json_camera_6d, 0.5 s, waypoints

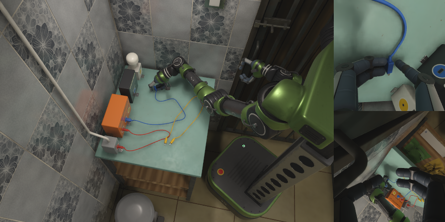R 393 -208 1456, -59 4 81, 31 93 18, 24, tips 0 -21 130, 12 20 130, -12 20 130. L -69 -133 1615, -37 47 80, -86 16 -49, 17, tips 0 21 147, 12 -13 131, -12 -14 131. Base. Camera 2156, -2 -46 -89
{"right": {"position": [0.393, -0.208, 1.456], "rotation": [0.747, -0.354, 0.563, 0.310, 0.934, 0.177], "gripper": 0.024, "thumb": [0.000, -0.021, 0.130], "index": [0.012, 0.020, 0.130], "middle": [-0.012, 0.020, 0.130]}, "left": {"position": [-0.069, -0.133, 1.615], "rotation": [0.361, 0.869, -0.339, -0.855, 0.164, -0.492], "gripper": 0.017, "thumb": [0.000, 0.021, 0.147], "index": [0.012, -0.013, 0.131], "middle": [-0.012, -0.014, 0.131]}, "base": [0.000, 0.000, 0.000]}

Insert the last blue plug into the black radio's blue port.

{"right": {"position": [0.393, -0.208, 1.456], "rotation": [0.747, -0.354, 0.562, 0.310, 0.934, 0.177], "gripper": 0.024, "thumb": [0.000, -0.021, 0.130], "index": [0.012, 0.020, 0.130], "middle": [-0.012, 0.021, 0.131]}, "left": {"position": [-0.067, -0.128, 1.614], "rotation": [0.347, 0.874, -0.340, -0.858, 0.150, -0.491], "gripper": 0.018, "thumb": [0.000, 0.021, 0.147], "index": [0.012, -0.014, 0.131], "middle": [-0.012, -0.014, 0.131]}, "base": [0.000, 0.000, 0.000]}
